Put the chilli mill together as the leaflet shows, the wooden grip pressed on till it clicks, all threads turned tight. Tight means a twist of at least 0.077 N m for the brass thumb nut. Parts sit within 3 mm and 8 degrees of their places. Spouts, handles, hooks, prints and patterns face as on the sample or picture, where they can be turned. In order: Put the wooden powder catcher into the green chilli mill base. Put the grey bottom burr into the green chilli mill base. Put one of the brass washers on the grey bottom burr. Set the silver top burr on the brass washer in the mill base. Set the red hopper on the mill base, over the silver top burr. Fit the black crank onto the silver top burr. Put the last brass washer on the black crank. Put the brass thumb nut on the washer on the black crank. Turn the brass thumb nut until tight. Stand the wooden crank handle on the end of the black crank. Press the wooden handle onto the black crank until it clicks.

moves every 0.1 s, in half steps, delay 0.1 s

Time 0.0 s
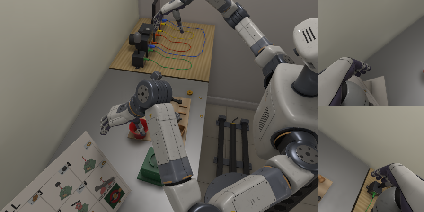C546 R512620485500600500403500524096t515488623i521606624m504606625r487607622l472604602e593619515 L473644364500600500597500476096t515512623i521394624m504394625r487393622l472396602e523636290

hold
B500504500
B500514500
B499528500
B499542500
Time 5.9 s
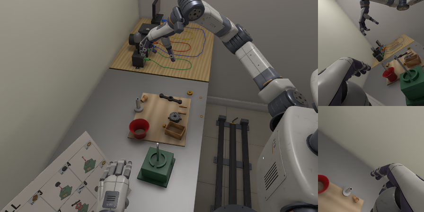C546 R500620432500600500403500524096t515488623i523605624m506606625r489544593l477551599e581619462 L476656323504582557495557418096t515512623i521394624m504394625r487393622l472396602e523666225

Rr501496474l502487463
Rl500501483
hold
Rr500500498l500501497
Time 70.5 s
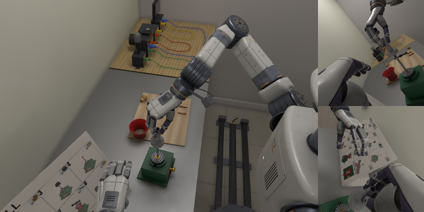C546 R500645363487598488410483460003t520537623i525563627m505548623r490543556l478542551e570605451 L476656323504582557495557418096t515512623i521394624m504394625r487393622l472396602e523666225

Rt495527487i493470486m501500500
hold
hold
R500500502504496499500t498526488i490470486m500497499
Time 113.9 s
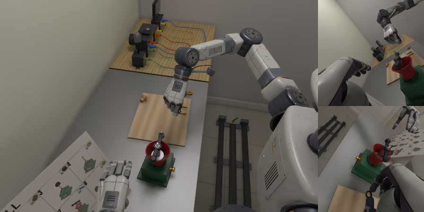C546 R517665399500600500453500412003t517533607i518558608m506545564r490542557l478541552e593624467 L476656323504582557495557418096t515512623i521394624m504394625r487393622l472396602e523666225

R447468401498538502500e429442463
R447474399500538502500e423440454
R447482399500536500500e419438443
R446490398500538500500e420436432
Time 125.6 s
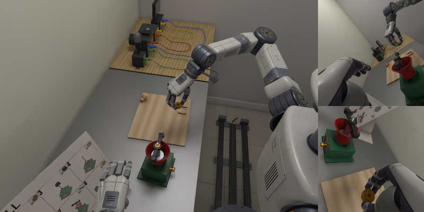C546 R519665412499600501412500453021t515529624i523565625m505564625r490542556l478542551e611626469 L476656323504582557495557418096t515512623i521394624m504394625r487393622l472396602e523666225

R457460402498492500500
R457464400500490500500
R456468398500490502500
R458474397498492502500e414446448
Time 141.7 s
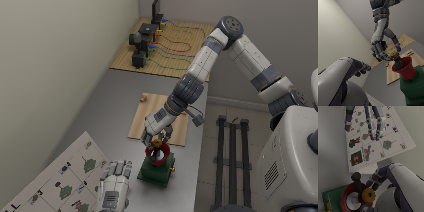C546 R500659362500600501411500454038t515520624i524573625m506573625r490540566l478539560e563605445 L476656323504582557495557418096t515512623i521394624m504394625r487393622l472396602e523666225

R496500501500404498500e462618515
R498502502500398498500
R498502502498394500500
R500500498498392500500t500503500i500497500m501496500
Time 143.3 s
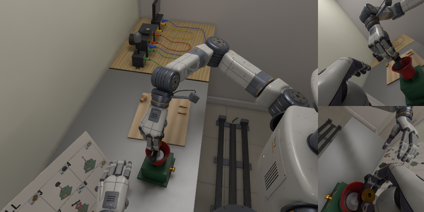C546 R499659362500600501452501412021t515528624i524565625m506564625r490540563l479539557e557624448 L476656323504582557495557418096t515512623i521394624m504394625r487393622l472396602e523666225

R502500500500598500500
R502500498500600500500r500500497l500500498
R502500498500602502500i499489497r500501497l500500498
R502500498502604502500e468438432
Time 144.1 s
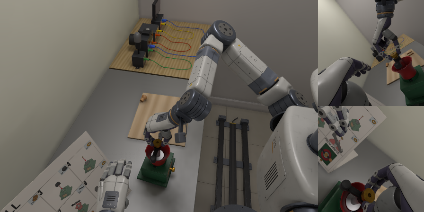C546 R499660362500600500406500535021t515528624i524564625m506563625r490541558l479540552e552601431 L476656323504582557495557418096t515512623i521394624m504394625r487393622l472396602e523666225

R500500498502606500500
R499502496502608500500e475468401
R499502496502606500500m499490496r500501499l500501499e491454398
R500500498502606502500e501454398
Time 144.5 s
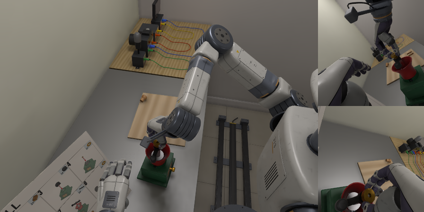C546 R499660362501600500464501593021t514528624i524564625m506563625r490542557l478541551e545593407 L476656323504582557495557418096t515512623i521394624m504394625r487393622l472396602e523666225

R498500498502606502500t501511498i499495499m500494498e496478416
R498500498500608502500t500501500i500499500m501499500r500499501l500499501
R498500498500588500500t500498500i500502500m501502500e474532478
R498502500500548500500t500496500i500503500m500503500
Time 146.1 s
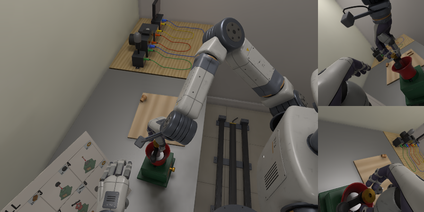C546 R499660362500600500450500586038t515520624i524573626m506574625r490540566l478540559e550587409 L476657323504582557495557418096t515512623i521394624m504394625r487393622l472396602e523666225

R502500500498394500500l501499501e537524601
R501500504500392500500
R500500502500392500500e539546597
R500502502500394500500
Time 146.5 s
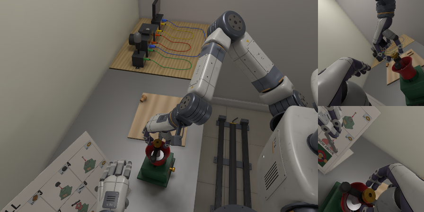C546 R499659362500600500404500528038t515520624i524573626m506574625r490540566l479539560e557592429 L476656323504582557495557418096t515512623i521394624m504394625r487393622l472396602e523666225

R498500502498400500500
R498500502498404498500
R496500503498408498500
R496500501498410500500e487582531
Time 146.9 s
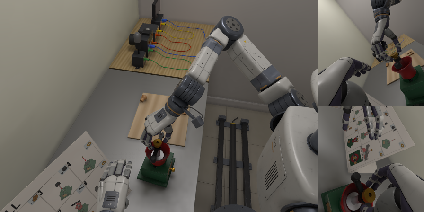C546 R500659362500600501410500457038t515520624i524573626m506574625r490540566l479539560e563604445 L476656323504582557495557418096t515512623i521394624m504394625r487393622l472396602e523666225

R496500501500410500500e468606517
R498502502500404500500
R498504502500400498500
R498500500500396500500
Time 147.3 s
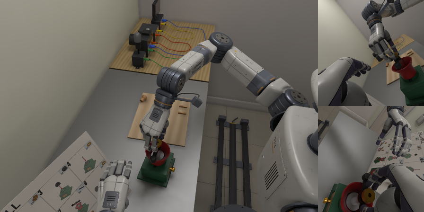C546 R499660363500600500463500407038t515520624i524573626m506574625r490540566l479539560e555626447 L476656323504582557495557418096t515512623i521394624m504394625r487393622l472396602e523666225

R500500498500394500500t500504500i499494500m500495500
R500500498500392500500
R498502498500402500500i500494499m500495500e443510428
R498500498500438500500t500503500i500494499m500495500
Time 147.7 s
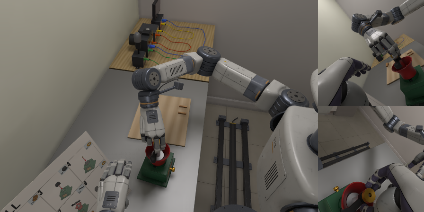C546 R499660362500600500527500404031t515523624i524569626m506570625r490540566l479539560e546632438 L476656323504582557495557418096t515512623i521394624m504394625r487393622l472396602e523666225

R500500500500486500500t500503500i500499500m500495500
R502500502502542502500t500503500i500501500m500495500
R501502504502584502500t500503500i500501500m500495500e549488563
R501500504500604500500i500497499m500498499
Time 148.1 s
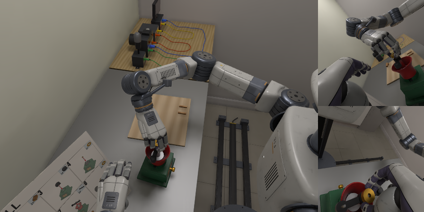C546 R499660362500600501534501406025t515526624i524567625m507565626r490540566l479539560e546631438 L476656323504582557495557418096t515512623i521394624m504394625r487393622l472396602e523666225

R502500502500608500500t501510498i499493499m499494498r500500498l500500498
R502500502500606500500t502517495i498489498m499490496r500500497e559458551
R502500502500604502500t502519494i498490497m499489495r500500497l501500497
R502500500498600502500t502520494i499488497m500488496r500500497
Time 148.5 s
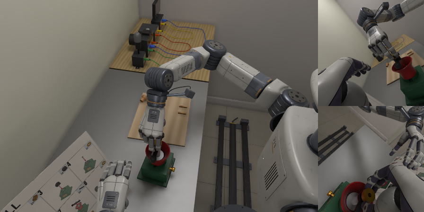C546 R499660362501600501461501408021t515529624i523566626m506564625r490540564l479539558e558623448 L476656323504582557495557418096t515512623i521394624m504394625r487393622l472396602e523666225

R502500500498596502500t502519494r500500497l501501497
R502500500500596500500m500489496r500500497e510438484
R502500500500598500500r500500497l500500498
R502502498500600500500r500500497l500500498
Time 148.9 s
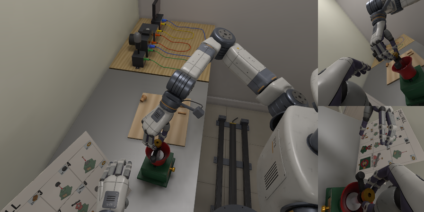C546 R499660362501600500411501454020t514529624i525565626m506564626r490540560l479540555e560612446 L476657323504582557495557418096t515512623i521394624m504394625r487393622l472396602e523666225

R502502498500604502500e469438434
R502502498502608502500r500501498l500501498
R502500498502610500500
R500500498502608500500e455458402
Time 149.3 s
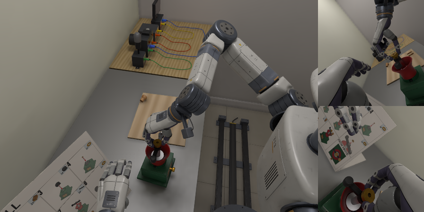C546 R499660362500600499401500516020t514529624i525564626m506563625r491540558l479540553e555603436 L476656323504582557495557418096t515512623i521394624m504394625r487393622l472396602e523666225

R500502498502608500500t504520494r499501499l500501499
R500502498502608500500
R499502496502608500500e473476403
R499502496502610500500r500502499l500501499e491458396
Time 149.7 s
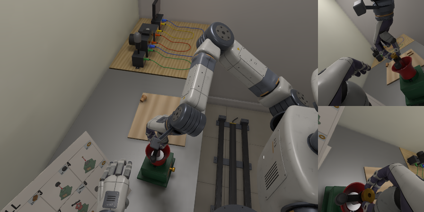C546 R499660362500600499447501585020t515528624i524564626m506563625r490541557l478541551e545596413 L476656323504582557495557418096t515512623i521394624m504394625r487393622l472396602e523666225

R498500498502610500500e501454396
R498500498500608500500t502510497i499494498m500495498r500501500e494478416
R496500499500608502500t499500500i500499500m500499500r500499501l500499501e479514449
R496500499500584502500t500498500i500502500m500502500e471538483
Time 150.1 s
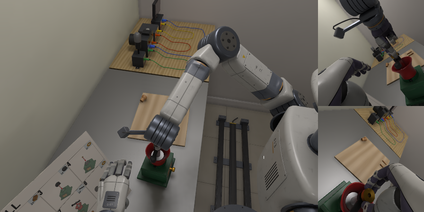C546 R499660362500600500521500598021t515528624i525565626m506564626r490543556l478542551e543591397 L476656323504582557495557418096t515512623i521394624m504394625r487393622l472396602e523666225

R498502500502546500500t500496500i500504500m500503500r500499500
Rt501492500i500509499m500509499r500499502l501500501
R500500498t501492500i499507500m500509499r500498503l501498503
Rt501496500i499504500m500506499r500499506l501498505
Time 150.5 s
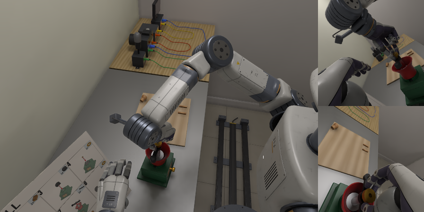C546 R499660362500600500548500588034t514522624i525572625m506571625r490541558l478541552e541595396 L476656323504582557495557418096t515512623i521394624m504394625r487393622l472396602e523666225

R500500500500492500500m500501500l500500504
R500500502498458500500t500501500r500499503l500500502e518472501
R500500502498420500500r500500502l501499502e530458511
R502498500500400500500r500500502l501499503
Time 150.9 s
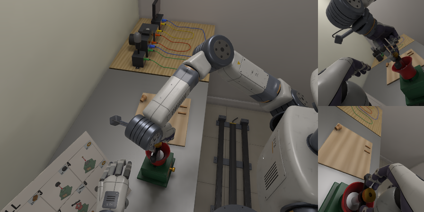C546 R499660362500600500531500595039t515520624i524574626m506574625r490540563l478540557e544591397 L476657323504582557495557418096t515512623i521394624m504394625r487393622l472396602e523666225

R504498499500394500500r500500502l500500502
R500500502500392500500r500500502
R500500502500392500500l500500501
R500500500500394500500
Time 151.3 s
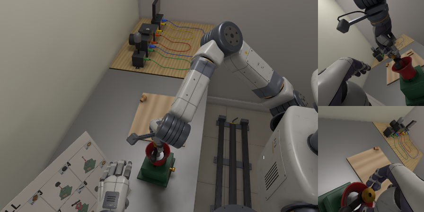C546 R499660362500600500457500590039t515520624i524574626m506574625r490540566l478539559e550588410 L476656323504582557495557418096t515512623i521394624m504394625r487393622l472396602e523666225

R502500500498396500500
R502500502498396500500e537526599
R500500502500394500500
R500502502500394500500
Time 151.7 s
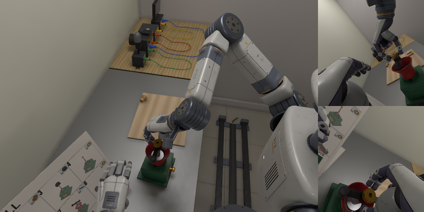C546 R499660362500600500411500545039t515520624i524574626m506574625r490540566l479539560e555591425 L476656323504582557495557418096t515512623i521394624m504394625r487393622l472396602e523666225

R500502502500394500500e535558589
R498502502498400500500
R498500502498406498500
R498500502498408498500
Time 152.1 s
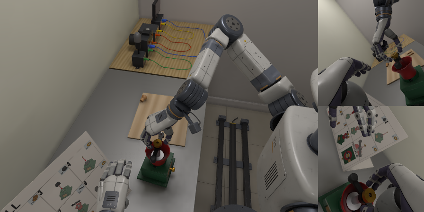C546 R499660362499600501406500465039t515520624i524574626m506574625r490540566l479539560e562605445 L476656323504582557495557418096t515512623i521394624m504394625r487393622l472396602e523666225

R498500500500410500500e487586531
R496502501500410500500e468608517
R498502502500404498500
R498502502500398498500
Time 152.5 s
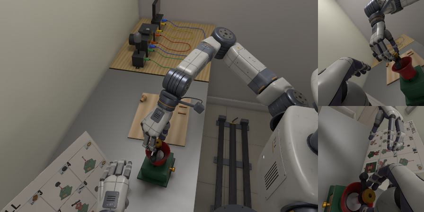C546 R499660362500600501439500421039t515520624i524574626m506574625r490540566l479539560e560619449 L476656323504582557495557418096t515512623i521394624m504394625r487393622l472396602e523666225

R498500500500396500500
R500500498498392500500t500504500i500494500m500495500
R498500498498394500500
R498502498500406500500t500504500i500494500m500495500e446510432
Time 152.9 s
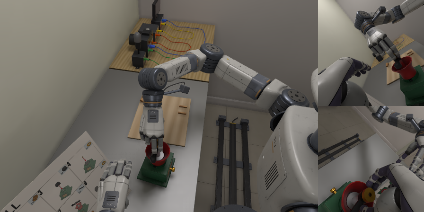C546 R499660362500600500508500400037t515521624i524572626m506573625r490540566l479539560e549631442 L476656323504582557495557418096t515512623i521394624m504394625r487393622l472396602e523666225

R500502498502444500500t500503500i500494500m500495500
R500500500502492502500t500503500i500494500m500495500
R500500502502548502500t500503500i500500499m500495500
R501500504500586500500t500504500i500501499m500495500e551488564
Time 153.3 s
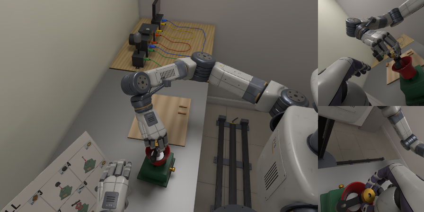C546 R499660362500600500544500410025t515526624i524565626m506565625r490540566l479539560e544632436 L476656322504582557495557418096t515512623i521394624m504394625r487393622l472396602e523666225

R501500504500604500500t501500500i500498500m500499500
R502500502500606500500t501507498i499492499m500496498r500500499l500500499
R502500500500606502500t502515496i498488498m500492496r500500497l501500497e559456549
R502500502500604502500t502520494i498487496m500489495
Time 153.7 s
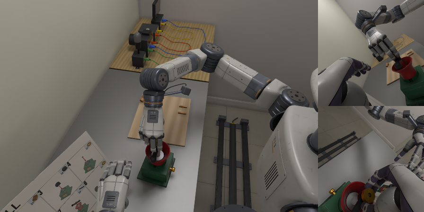C546 R499660362500600501483501401023t515527624i524566626m506565626r490540566l479539560e553629445 L476656323504582557495557418096t515512623i521394624m504394625r487393622l472396602e523666225

R502500502498600500500r500500497l501501497
R502500500498600500500t503520494i498487496r500500497l501501497
R502500500500598502500r500500497
R504500499500598502500r500500497l500500498e492436465
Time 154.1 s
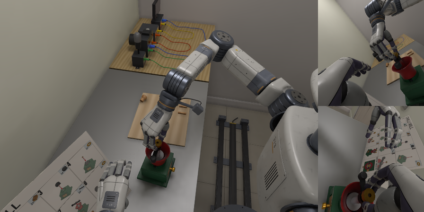C546 R499660362501600500423501437020t514528624i524564626m507564625r490540562l479540556e560618449 L476656323504582557495557418096t515512623i521394624m504394625r487393622l472396602e523666225

R502500498500600502500r500500497l500500498
R502500498500604500500
R502500498502606500500r500501498l500501498e457444416
R502500498502610500500
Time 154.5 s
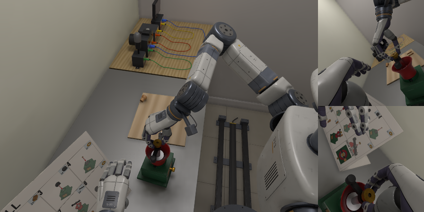C546 R499660362500600499400500501020t514528624i524564626m507564625r491540559l479540553e556606440 L476656323504582557495557418096t515512623i521394624m504394625r487393622l472396602e523666225

R499500496502610502500
R500500498502608502500r499501499l500501499e459474403
R500500498502606500500e468474404
R499500496502608500500e481464402
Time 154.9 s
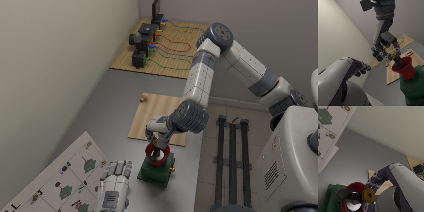C546 R499660362500600500435500576020t514528624i524564626m507563625r490541557l478541551e546597416 L476656323504582557495557418096t515512623i521394624m504394625r487393622l472396602e523666225

R500500498502608500500t505520493r500502499e493454398
R498500498502608502500t504518495i498489497m499491497r500501499e498460403
R498500498500608502500t502508498i499495499m499496499e495482420
R496500499500608502500t499500500i500501500m500501500r500499501e478518453
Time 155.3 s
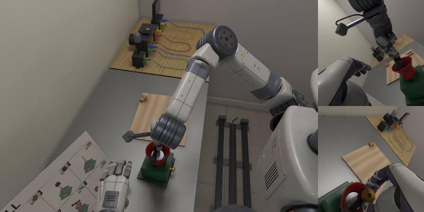C546 R499660362500600500506500600021t515528624i524565626m506564625r490542556l478542551e544590398 L476656323504582557495557418096t515512623i521394624m504394625r487393622l472396602e523666225

R496500499500578500500t499497500i500502500m501502500
R498502500500536498500t500495500i500504499m501504499e484522499
Rt501491500i500508499m500508499r500499502l500499501
R500500500t501494500m500508499r500500504l500498505
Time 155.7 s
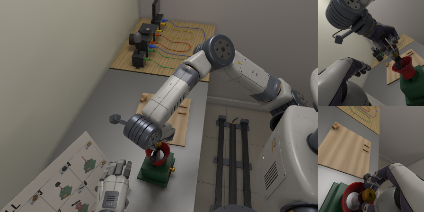C546 R499660362501600500548500588029t514524624i524568626m507568625r490541557l478541551e541595396 L476657323504582557495557418096t515512623i521394624m504394625r487393622l472396602e523666225

Rt501497500i500504500m499504500r500499503l500499504
R500500500500486502500r500500506l500499503
R500500500500450502500l500500502e522470500
R500500500500414500500r500500504e533458513
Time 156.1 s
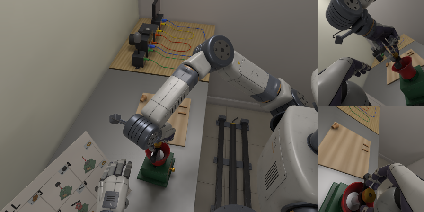C546 R499660362500600500542500591039t515520624i524574625m506574625r490540563l478540556e543592396 L476657323504582557495557418096t515512623i521394624m504394625r487393622l472396602e523666225

R502498500500396500500r500500502l501500502
R502498502500394500500i499499500
R500500502500392500500r500500501l500500502
R500500502500392500500l500500502
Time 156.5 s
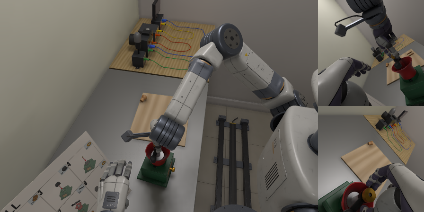C546 R499660362500600500471500596039t515520624i524573625m506573625r490540566l479540558e549587406 L476656323504582557495557418096t515512623i521394624m504394625r487393622l472396602e523666225

R502500500500392500500
R502500502500394500500
R502500502500394500500e537530601
R500502502498392500500
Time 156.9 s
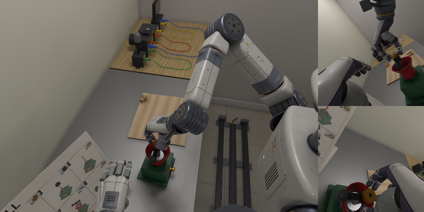C546 R499660362500600500418500557038t515520624i523573625m506573625r490540566l478539559e554589420 L476656323504582557495557418096t515512623i521394624m504394625r487393622l472396602e523666225

R500502502498392498500e539552597
R498500502500394498500
R498500502500400500500
R498500502498404500500
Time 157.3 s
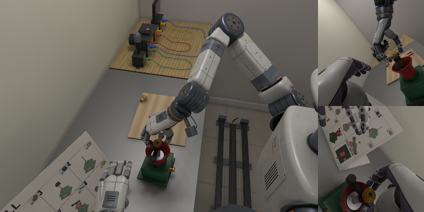C546 R500660362501600501401501485038t515520624i523573625m506573625r490540566l478539559e561599439 L476656323504582557495557418096t515512623i521394624m504394625r487393622l472396602e523666225

R498502502498408500500
R496500501498410500500e482590527
R498500500500408498500e464610512
R498502502500402498500
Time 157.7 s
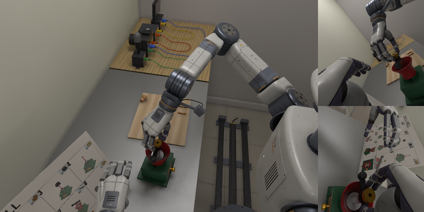C546 R499660362499600500431500427038t515520624i523573625m506573625r490540566l478539559e561614448 L476656323504582557495557418096t515512623i521394624m504394625r487393622l472396602e523666225

R498502500500396500500
R498500498500394500500
R500500498500392500500t500504500i500495500m500496500
R498502498500392500500e437516425
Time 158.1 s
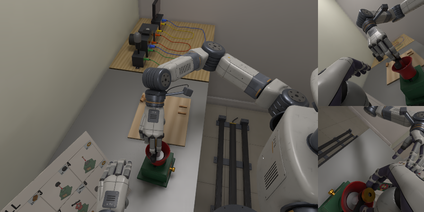C546 R499660362500600500505500400038t515520624i523573625m506573625r490540566l478539559e548631440 L476656323504582557495557418096t515512623i521394624m504394625r487393622l472396602e523666225

R498502498500412500500t500504500i500495500m500496500
R500500500500452500500t500503500i500495500m500496500
R502498500500504500500t500503500i500495500m500496500
R503500504502562502500t500503501i500499500m500496501e534488547
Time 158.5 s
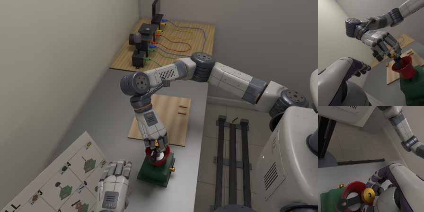C546 R499660362500600499552499415028t515524624i523567626m506568625r490540566l478539559e542632432 L476657323504582557495557418096t515512623i521394624m504394625r487393622l472396602e523666225

R501500504502600502500t500503501i500501500m500496501
R501500504500614500500t500499500m500495500
R500502500500612500500t500504499i500496499m500498499e563462558
R500502500500606500500t501512497i499491498m500494497r500500498l501500498
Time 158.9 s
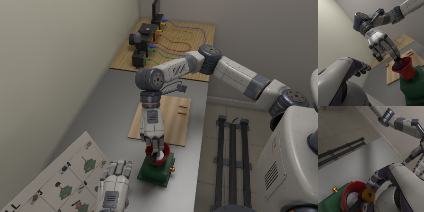C546 R499660362500600501488501401025t515526625i524567626m506565626r490540566l478539559e554628446 L476656323504582557495557418096t515512623i521394624m504394625r487393622l472396602e523666225

R502500500498600502500t502520494i499488497m500491496r500500497e546432523
R502500500498596502500t502521493m500490496r500500497l501500497
R502500500500594502500t503521493i498488497r500500497
R502500498500596500500m499490496r500500497l500500498
